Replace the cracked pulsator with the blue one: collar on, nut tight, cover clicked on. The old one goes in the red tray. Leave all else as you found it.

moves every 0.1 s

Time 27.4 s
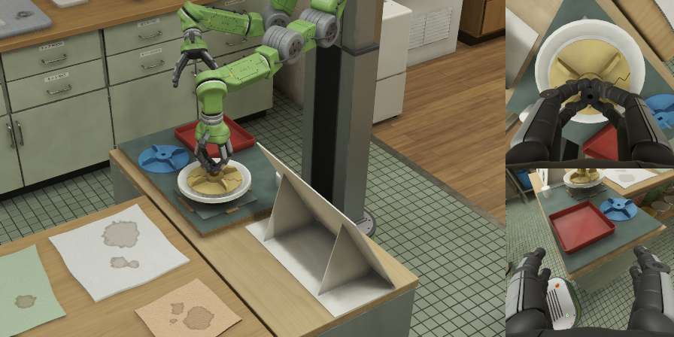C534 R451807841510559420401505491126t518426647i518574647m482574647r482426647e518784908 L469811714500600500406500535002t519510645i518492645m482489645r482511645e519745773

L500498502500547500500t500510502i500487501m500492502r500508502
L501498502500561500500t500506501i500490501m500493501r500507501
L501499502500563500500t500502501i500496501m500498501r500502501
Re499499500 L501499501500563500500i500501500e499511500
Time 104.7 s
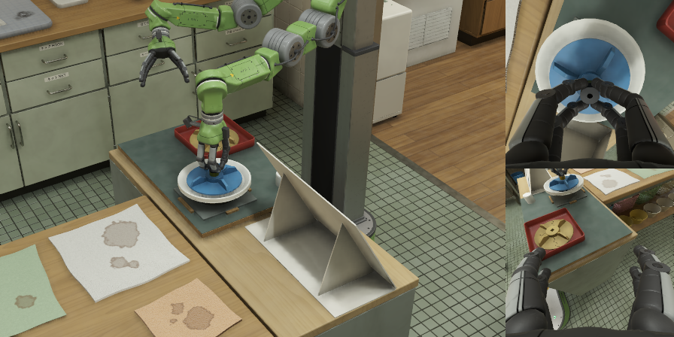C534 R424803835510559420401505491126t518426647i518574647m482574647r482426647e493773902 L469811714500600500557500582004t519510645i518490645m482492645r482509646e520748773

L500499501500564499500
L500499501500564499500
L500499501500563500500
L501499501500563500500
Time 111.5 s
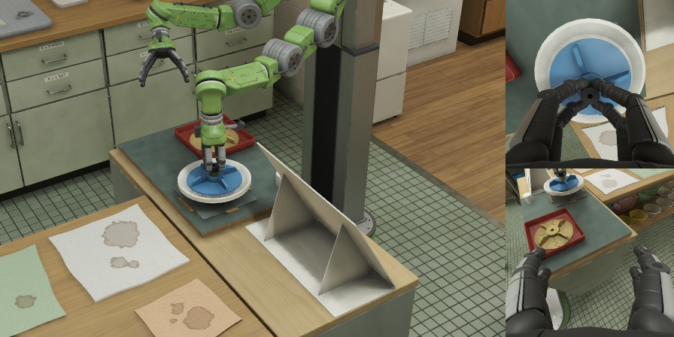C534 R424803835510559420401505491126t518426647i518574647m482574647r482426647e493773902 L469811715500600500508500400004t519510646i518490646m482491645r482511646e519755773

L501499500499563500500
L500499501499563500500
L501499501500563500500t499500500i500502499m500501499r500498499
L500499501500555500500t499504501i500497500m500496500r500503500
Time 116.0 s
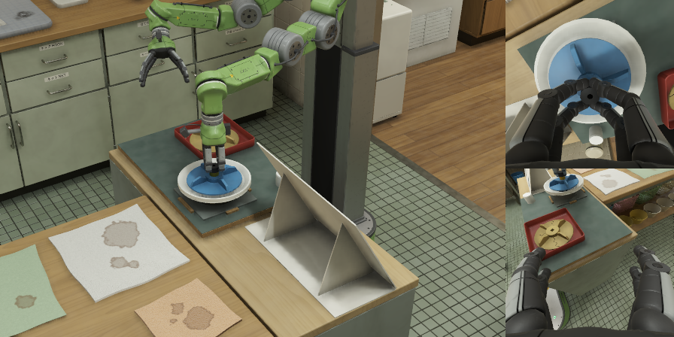C534 R424803834510559420401505491126t518426647i518574647m482574647r482426647e493772902 L469812714500600500495500600000t520505645i518492645m482493645r482507645e520747774

L500498501500559500500
L500498501500559500500
L500498501500559500500
L501498502500559500500
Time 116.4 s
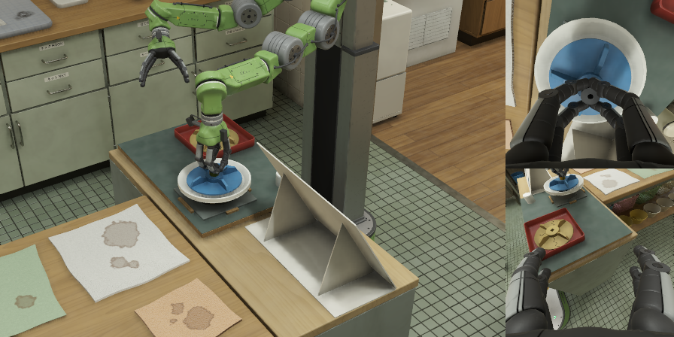C534 R424803835510559420401505491126t518426647i518574647m482574647r482426647e493772902 L469812714500600500563500578000t520504644i518493645m482493645r482507645e519750773

L501498502500559500500
L501498502500559500500
L501498501500559500500
L501498501500559500500
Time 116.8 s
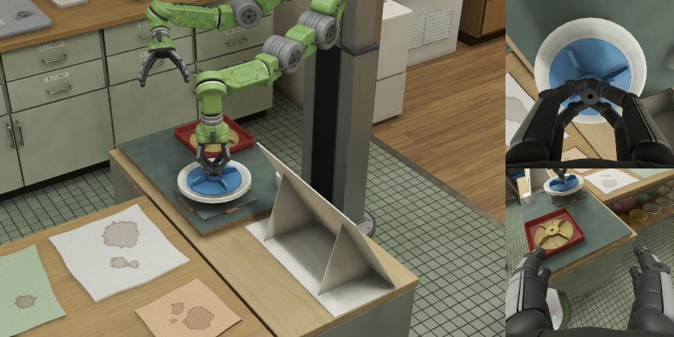C534 R424803835510559420401505491126t518426647i518574647m482574647r482426647e493772902 L469812714500600500600500506000t520504644i518493645m482493645r482507645e519753773

L501498501500560499500
L501498501499559500500
L501498501500559500500
L501498501500554500500
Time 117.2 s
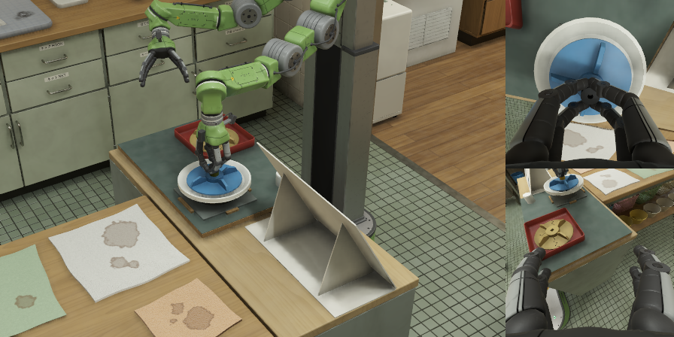C534 R424803835510559420401505491126t518426647i518574647m482574647r482426647e493772902 L469812715500600500564500423000t520503644i518493645m482494645r482507645e519755773

L501498500500544500500t498492496i500516492m500517491r500482491
L501498500499536500500
L501498500499533500500
L501498500500533499500
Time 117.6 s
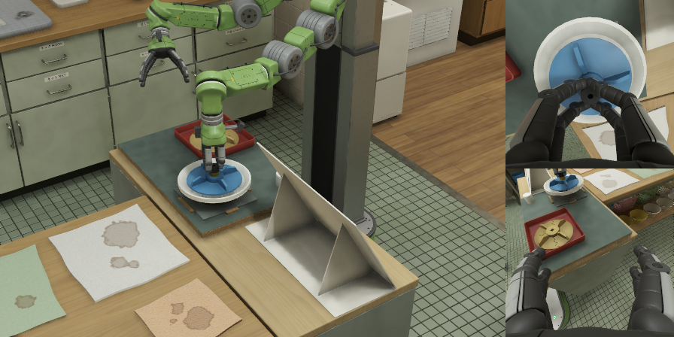C534 R424803835510559420401505491126t518426647i518574647m482574647r482426647e493772902 L469812715500600500513500401000t520500643i518491645m482496644r482508645e519757773

L501498500500534499500
L501498500500529500500
L501497499499521500500
L501497499499514500500
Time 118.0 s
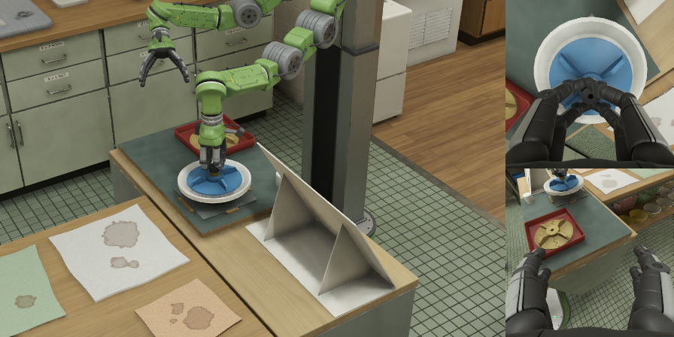C534 R424803835510559420401505491126t518426647i518574647m482574647r482426647e493772902 L469812715500600500475500403000t521498642i518489646m482499643r482506645e519758773

L501497500500512500500
L501497499500511500500i500521491m500511494r500483492
L501497499500511500500
L501499501500498500500
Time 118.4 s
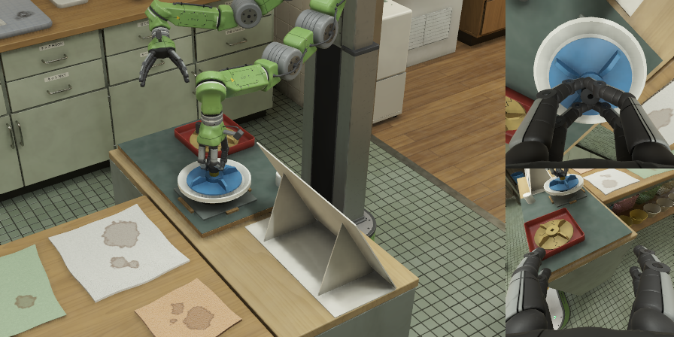C534 R424803835510559420401505491126t518426647i518574647m482574647r482426647e493772902 L469812715500600500460500408000t521497642i518488647m482500643r482506645e519758773

hold
Lt497496498i500522490m500511493r500482491
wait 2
Lt499496498i500521490m500511493
L501498501t499505501i500511494m500501498r500493496
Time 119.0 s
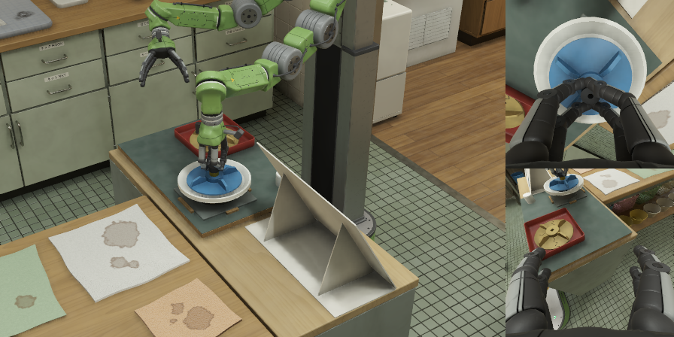C534 R424803835510559420401505491126t518426647i518574647m482574647r482426647e493772902 L469812715500600500465500406000t522498642i518489647m482499644r482506645e519758773

Lt498520504i500494499m500484502r500510500
Lt498528504i500484500m500474503r500521501
L501497501t498528504i500482501m500472504r500523502
L502496501t498505501i500497501m500490502r500506501
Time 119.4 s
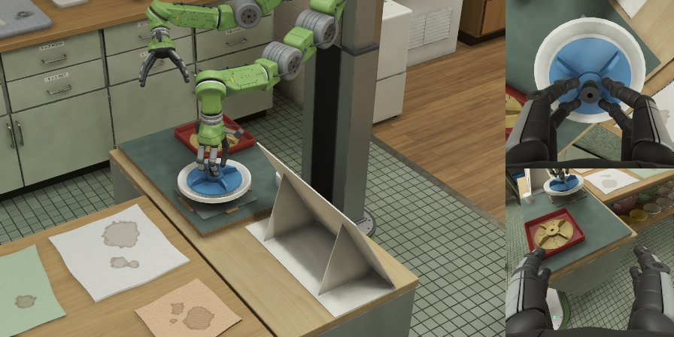C534 R424803835510559420401505491126t518426647i518574647m482574647r482426647e493772902 L469811715500600500465500406036t520527647i518475647m482475647r482525647e519758773

L502489501t498499500i500501500m500498500r500501500
L503482502500498500500t499502500i500497500m500497500r500503500
L510477504500487500500t500510500i500489500m500490500r500511500
L520477507500475500500t500511500i500488500m500489500r500511500
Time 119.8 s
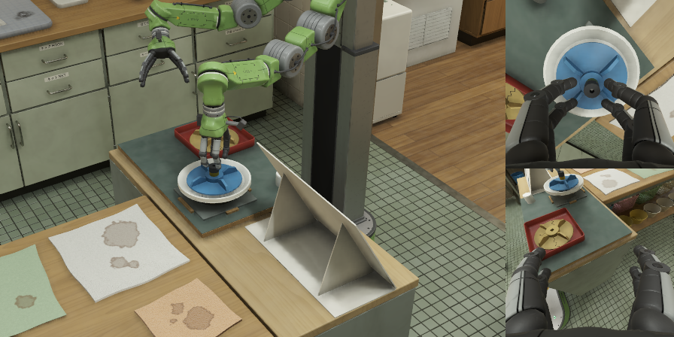C534 R424803835510559420401505491126t518426647i518574647m482574647r482426647e493772902 L471804715500600500476500403044t518530647i518471647m482470647r482530647e520756773

L532482509500464500500
L539489511501457500500t500503500
L541496512501453500500
L540500512501452499500
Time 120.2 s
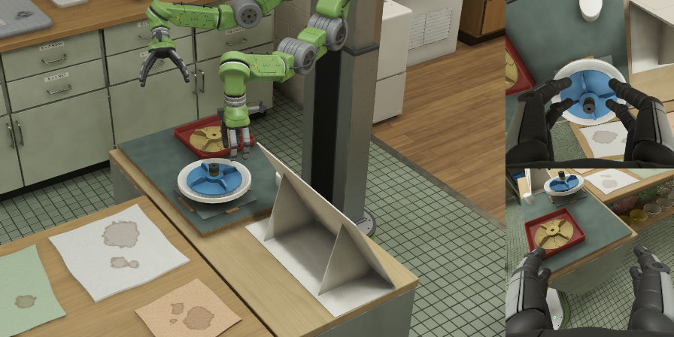C534 R424803835510559420401505491126t518426647i518574647m482574647r482426647e493772902 L486800719499600499535499406054t518535647i518465647m482465647r482535647e530757779

L538503511501453499500
L537505511501453499500
L537507511501453500500
L537509511501453500500
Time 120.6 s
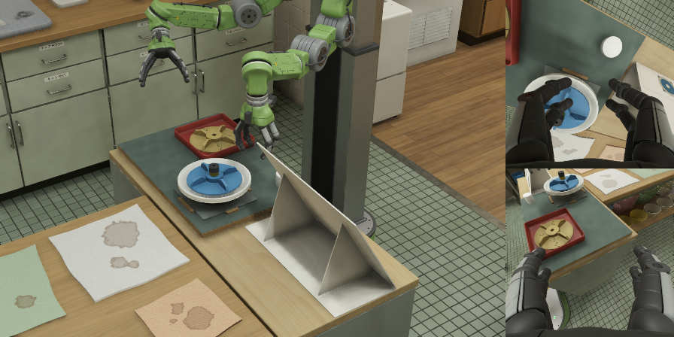C534 R424803835510559420401505491126t518426647i518574647m482574647r482426647e493772902 L499802723500600499581500441054t518535647i518465647m482465647r482535647e540758787

L537512511501453499500e520506517
L537516511501453499500e519509516
L535523510501454500500
L531528508500457500500
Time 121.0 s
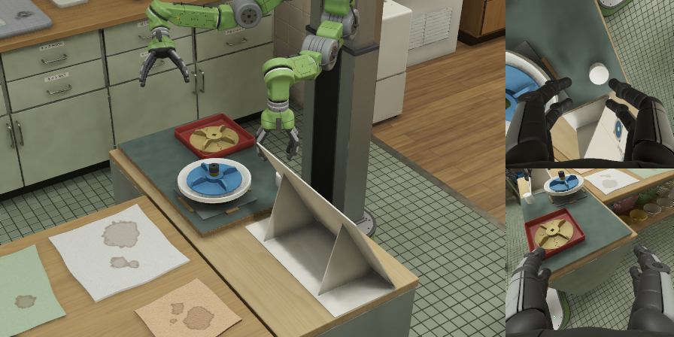C534 R424803835510559420401505491126t518426647i518574647m482574647r482426647e493772902 L514809727500600500600500503054t518535647i518465647m482465647r482535647e548762795

L520530506500469499500
L509526503500483499500
L503516502500493500500
hold
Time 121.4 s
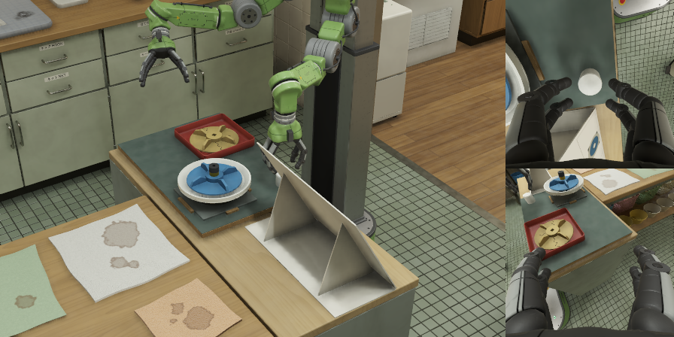C534 R424803835510559420401505491126t518426647i518574647m482574647r482426647e493772902 L519819728500600500594500534054t518535647i518465647m482465647r482535647e551766798

L500500501
hold
Re500493500 L500501501t500497500i500503500m500503500r500497500e499495499
L501510501t500495500i500505500m500505500r500495500
L500520501t500495500i500505500m500505500
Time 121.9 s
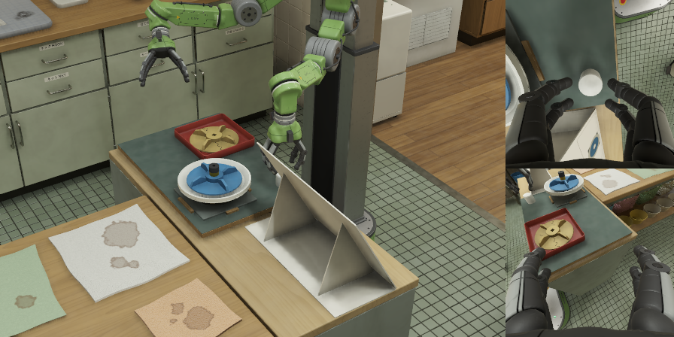C534 R424803835510559420401505491126t518426647i518574647m482574647r482426647e493770902 L519821728500600500594500533049t518533647i518467647m482467647r482533647e551765798

L501524502t500492498i500512497m500512497r500488497
L500518501t500498500i500502500m500502500r500498500
L500510501t500496500i500504500m500504500r500496500
L501504501t500497501i500503501m500503501r500498501
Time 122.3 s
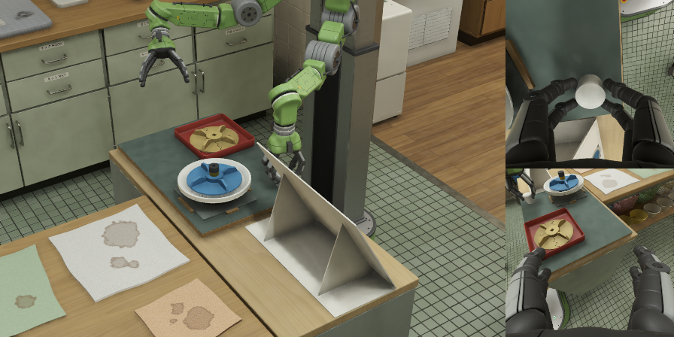C534 R424803835510559420401505491126t518426647i518574647m482574647r482426647e493771902 L519829729500600500594500533038t518527646i518473646m482473646r482526646e551768799

Lt500496500
L501501501t500495500i500504500m500504500r500496500
Lt500495500i500500501m500504500r500496500
Lt500501500i500499500m500504500r500499500
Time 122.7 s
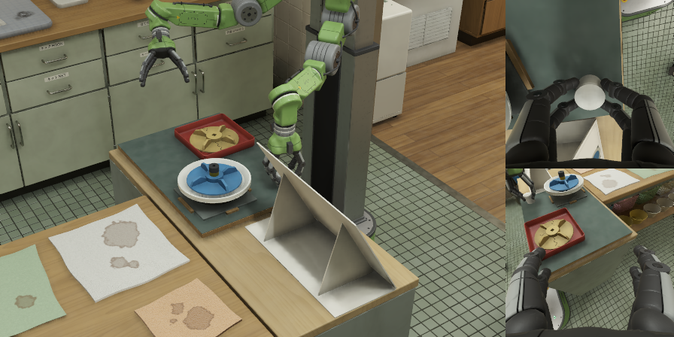C534 R424803835510559420401505491126t518426647i518574647m482574647r482426647e493771902 L519829729500600500594500533030t518523647i518477647m482477646r482523646e551768799

Lt500494498i500511497m500509498r500491498
Lt500481492i500530487m500527488r500474489
Lt500475489i500535483m500533483r500467484
Li500532485m500531485
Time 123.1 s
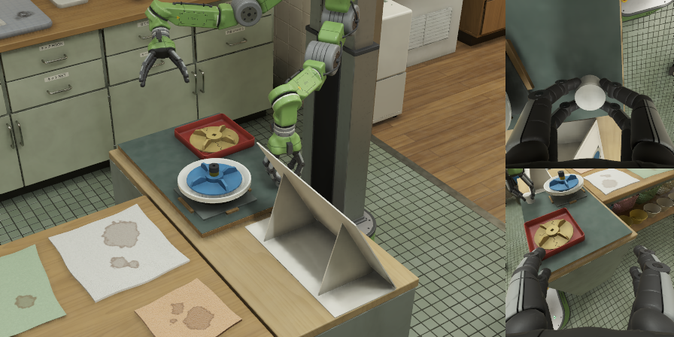C534 R424803835510559420401505491126t518426647i518574647m482574647r482426647e493771902 L519830729500600500594500533024t519521646i518480646m482481645r482520646e551768799

Lm500529486
L500492501500498500500
L499482501500494500500t499478491
L494469499500483500500
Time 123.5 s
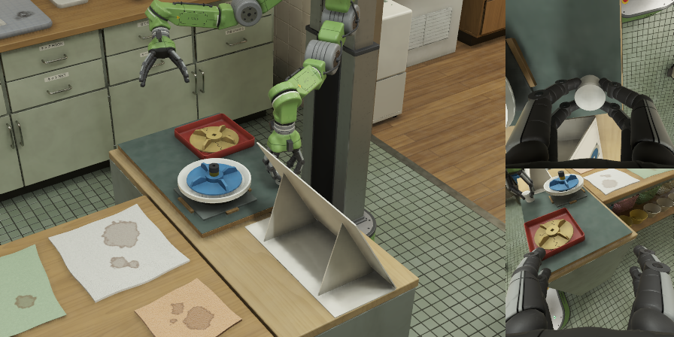C534 R424803835510559420401505491126t518426647i518574647m482574647r482426647e493771902 L519826729500600500593500537024t519520646i518480646m482481645r482520645e551767799

L486458496500469500500
L476454494500458500500t499477490i500533484m500532484r500468484
L469458492500454500500t499474487i500537480m500536481r500464480
L465466490501452500500t499471485i500540476m500539477r500460477
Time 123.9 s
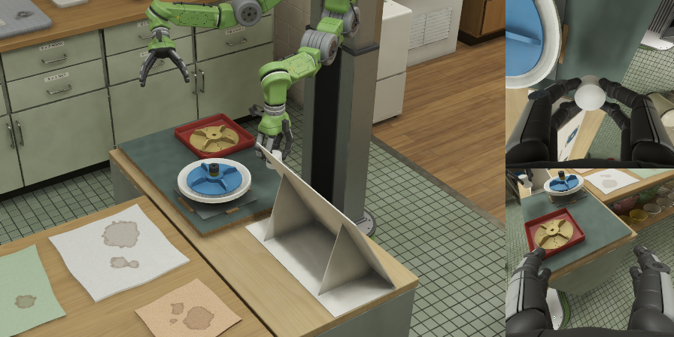C534 R424803835510559420401505491126t518426647i518574647m482574647r482426647e493771902 L512812727500600500568500573024t519520646i518480646m482481645r482520645e546756794

L462471489501452500500t499470484i500542474m500541475r500459475
L460475489500451500500e475475478
L459478489499451500500e474482479
Re499500500 L457482489499452501500e472489478
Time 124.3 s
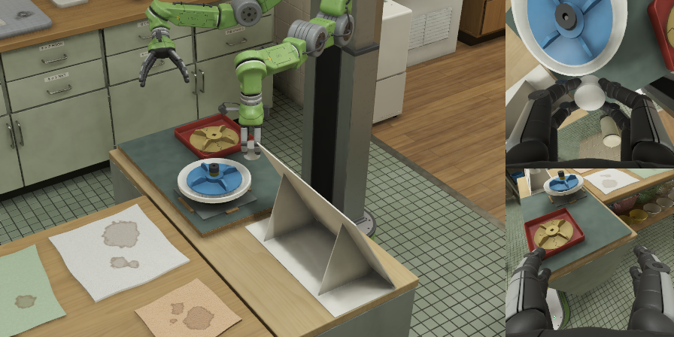C534 R424803835510559420401505491126t518426647i518574647m482574647r482426647e493771902 L494800721501600501498499600023t519519645i518480645m482481645r482519645e536745785

L454485488499452501500
L453491487499454501500
L453499487499457501500
L463509490499467501500
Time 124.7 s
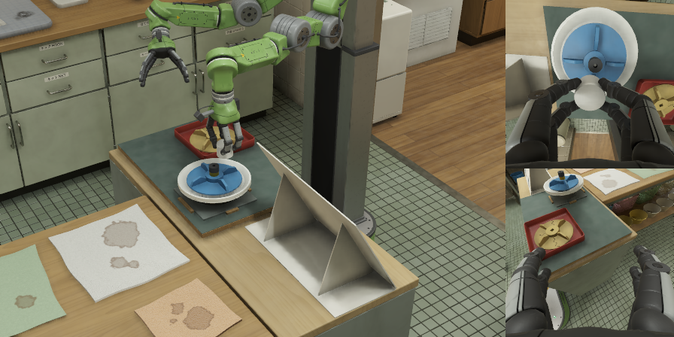C534 R424803835510559420401505491126t518426647i518574647m482574647r482426647e493771902 L475796716501600501438500579023t519519645i518480645m482481645r482519645e523736775

L480516495499480501500
L494516499499490501500
hold
L502502501t499476489i501536481m501534482r501466482
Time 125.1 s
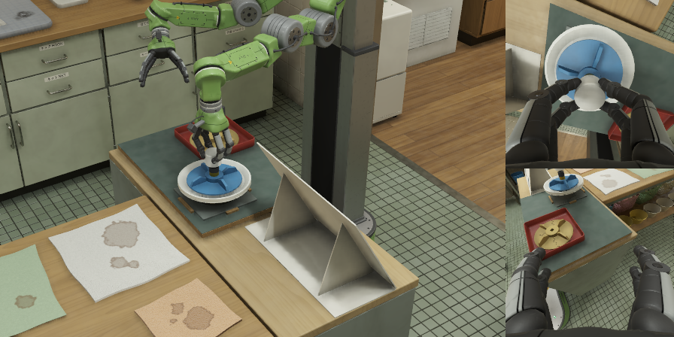C534 R424803835510559420401505491126t518426647i518574647m482574647r482426647e493771902 L469801714501600501424500565023t519519645i518480645m482481645r482519645e519736773

Lt499480491i501531485m501530486r501470486
Li501531485m501530486r501470486
Li501531485m501530486r501470486
hold
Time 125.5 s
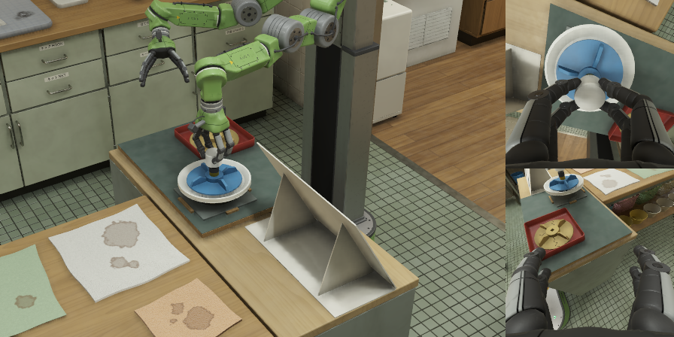C534 R424803835510559420401505491126t518426647i518574647m482574647r482426647e493771902 L469802714500600501424500565023t519519645i518480646m482481645r482520645e519736773

L500500500
Li501531485m501530485r501470486
L501499501i501531485m501530485r501470486
Lt498479491i501531485m501530485r501470486
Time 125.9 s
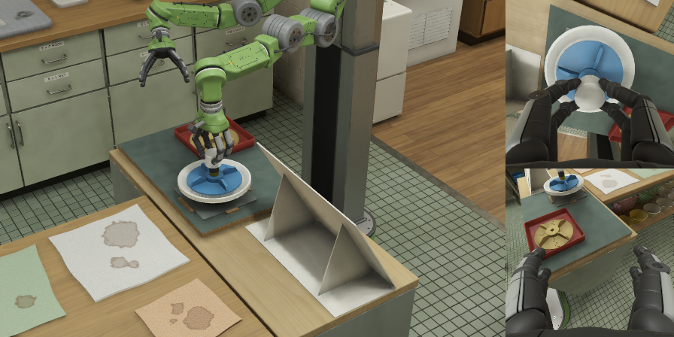C534 R424803835510559420401505491126t518426647i518574647m482574647r482426647e493771902 L469802714500600500424500565023t519519645i518480646m482481645r482520645e519736773

Li501531485m501530485r501470486
L501500501i501531485m501530485r501470486
L501502501i501531485m501530485r501470486
Re499499500 L501505501i501531485m501530485r501470486e499508500
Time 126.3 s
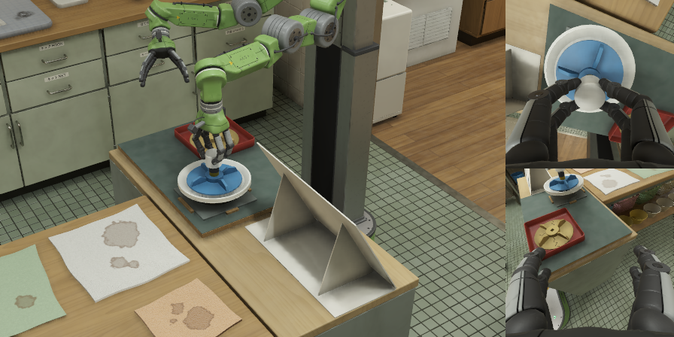C534 R424803835510559420401505491126t518426647i518574647m482574647r482426647e493771902 L469802714500600500424500565024t519520645i518480646m482481645r482520645e519737773

L501508501i502531485m502530485r502470486e499510500
L501511501i502531485m502530485r502470486
L501511501i502531485m502530485r502470486
L501510501i502531485m502530485r502470486
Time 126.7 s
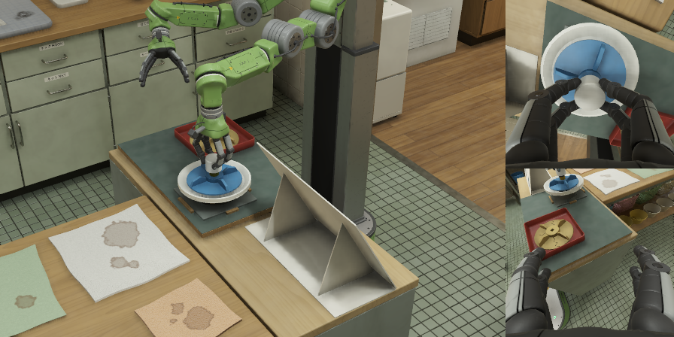C534 R424803835510559420401505491126t518426647i518574647m482574647r482426647e493771902 L469807714500600501424500565024t519520645i518480646m482481645r482520645e519740773

L501510502i502531485m502530485r502470486
L500508501i502531485m502530485r502470486
L501508501i502531485m502530485r502470486
L501508501i502531485m502530485r502470486
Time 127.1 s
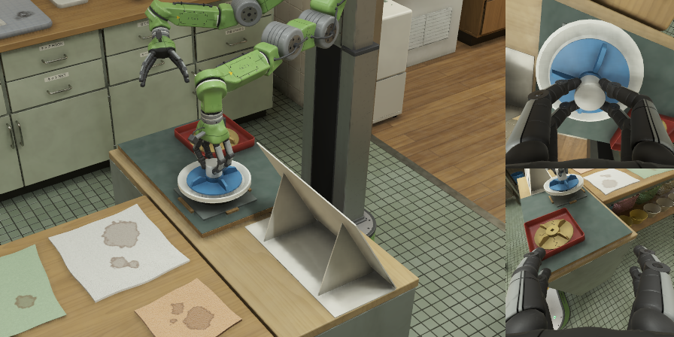C534 R424803835510559420401505491126t518426647i518574647m482574647r482426647e493771902 L469810714500600501424500565024t519520645i518480646m482481645r482520645e519742773

L501509501t499477490i502533484m502532484r502468484
L501512501t499474488i502537480m502536480r502464481
L501514501t499472486i502540477m502540477r502461478
L501515501t500470484i500542474m500541475r500459475
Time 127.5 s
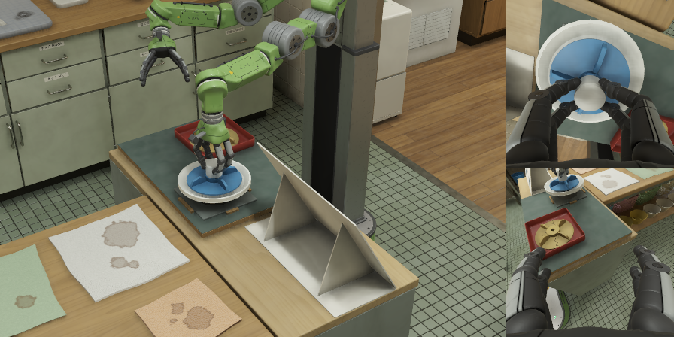C534 R424803835510559420401505491126t518426647i518574647m482574647r482426647e493770902 L469811714500600500424500565023t519519645i518480645m482481645r482520645e519742773

hold
Li500542475
L501510500
L501506500t499478490i500533484m500533484r500467484
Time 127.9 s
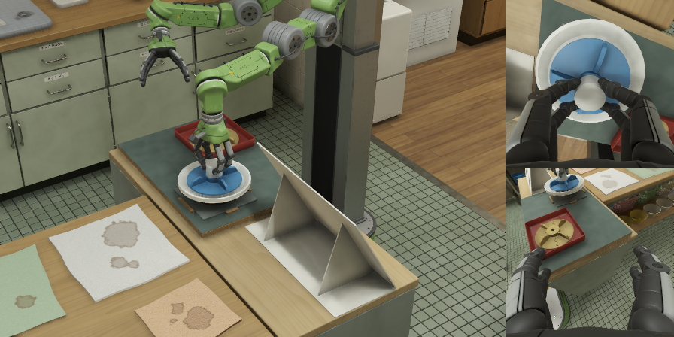C534 R424803835510559420401505491126t518426647i518574647m482574647r482426647e493771902 L469811714500600500425500566022t520519645i518480645m482481645r482519645e519742772

L501503500t499492497i500512496m500512496r500488496
L500500500t500501500i500500501m500500501r500500501
L500499500t500501500i500499500m500499500r500501500
Lt500501500i500499500m500499500r500501500
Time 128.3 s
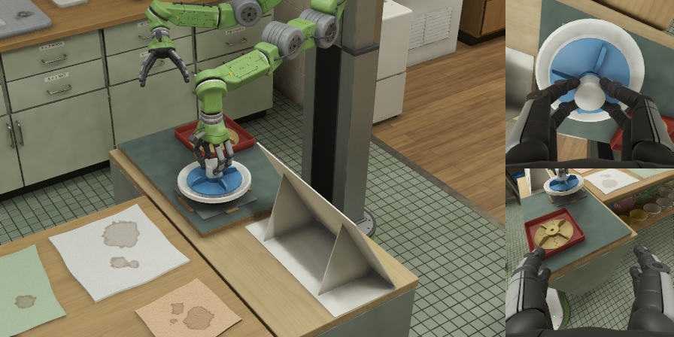C534 R424803835510559420401505491126t518426647i518574647m482574647r482426647e493771902 L469811714500600500424500565027t520521645i518478646m482479646r482522646e519742773

L501499500t500501499i500499499m500499499r500501499
L501498501t500506500i500494500m500494500r500505500
Lt499510501i500490501m500490501r500509501
L500498501i500491501m500489501r500510501
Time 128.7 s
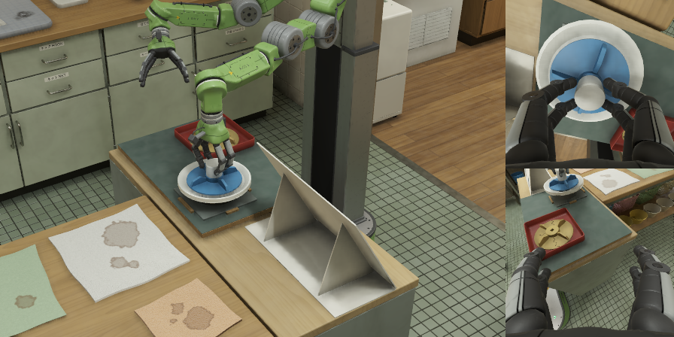C534 R424803835510559420401505491126t518426647i518574647m482574647r482426647e493771902 L469810714500600500424500565042t520529646i518471646m482472646r482528646e519742773

L501499501i500495501m500494501r500506501
Li500499500m500499500r500502500
hold
Lt499500501
hold
L501499502
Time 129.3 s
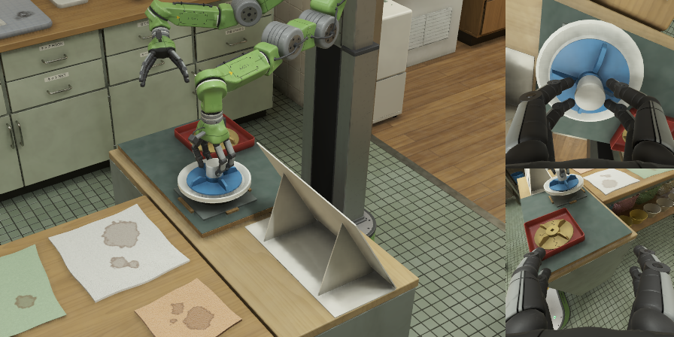C534 R424803835510559420401505491126t518426647i518574647m482574647r482426647e493771902 L469810714500600500424500565047t518532647i518469646m482469646r482532646e519741773

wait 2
L501499501
hold
L501494501t500505499i500494500m500494500r500505500
L501485501t500511499i500489500m500489500r500511500e500499500
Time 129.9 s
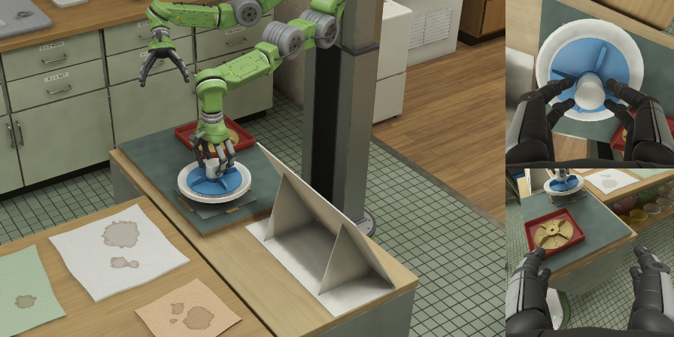C534 R424803835510559420401505491126t518426647i518574647m482574647r482426647e493771902 L469810715500600500424500565049t518533647i518468646m482468646r482533646e519741773

L501476501496498503500t500510500i500489500m500489500
L502473502491496507500i500493500
L503472504486493511500
L504475506483492513500
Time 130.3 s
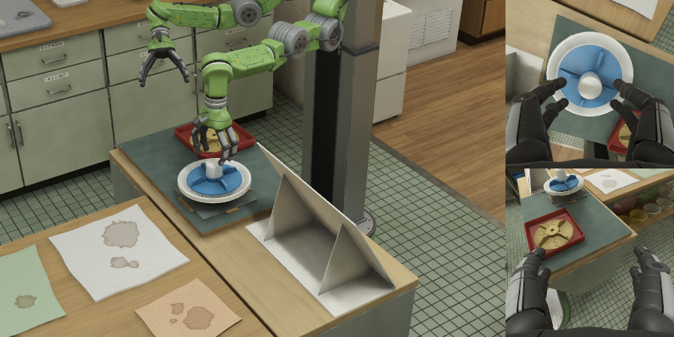C534 R424803835510559420401505491126t518426647i518574647m482574647r482426647e493771902 L469800714491599489421500561069t518542647i518457646m482457646r482542646e525745780

L505478506481492513500
L505481506481492513500
L505482507480491512500
L505483509480491512500
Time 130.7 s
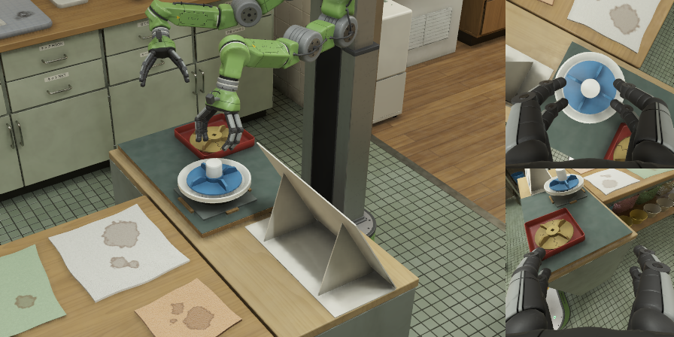C534 R424803835510559420401505491126t518426647i518574647m482574647r482426647e493771902 L471791716477589461414500551069t518542647i518457646m482457646r482542646e536755795

L507484510479491511500
L509485512479492510500
L510486513480492509500
L510487514481492508500
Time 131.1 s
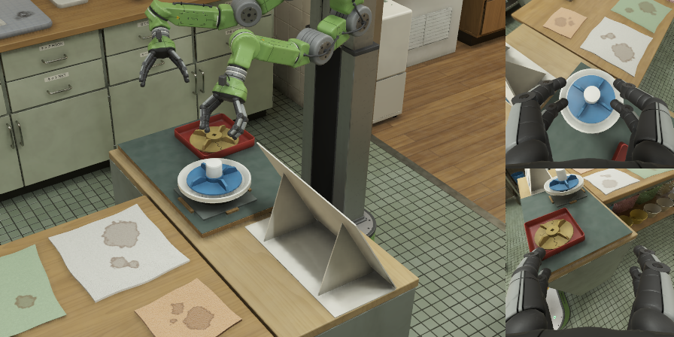C534 R424803835510559420401505491126t518426647i518574647m482574647r482426647e493771902 L474784720471571435409500541069t518542647i518457646m482457646r482542646e546763809

L508491511486494506500
L504496506
hold
L500500499499500500500
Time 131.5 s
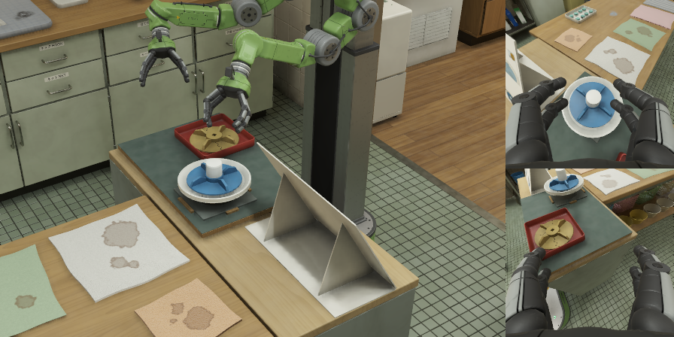C534 R424803835510559420401505491126t518426647i518574647m482574647r482426647e493771902 L475781722471561426407500536069t518542647i518457646m482457646r482542646e551767814

L501500500
hold
hold
hold
